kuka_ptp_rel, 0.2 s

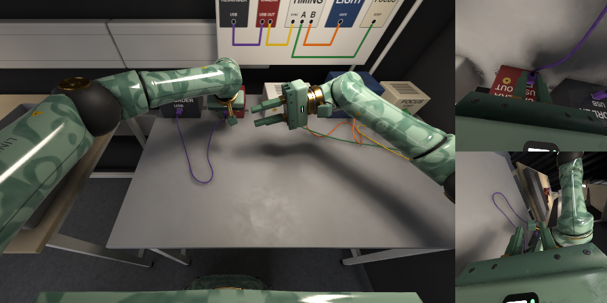R joints 67 44 -58 93 151 -70 51, 512 -78 165, -8 95 -29, 16 30 94, 32. L joints 95 3 -97 61 90 -83 88, 658 8 52, 43 1 -90, -1 100 1, 17. Torso joints 285. Base. Head 0 52. Camera 163 0 463, 61 0 -79, 0 -100 0

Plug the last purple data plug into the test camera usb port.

L: PTP_REL {A1 -0.17, A2 -0.61, A3 0.34, A4 -1.83, A5 0.06, A6 0.37, A7 -1.41}
L: GRIP(0.0)
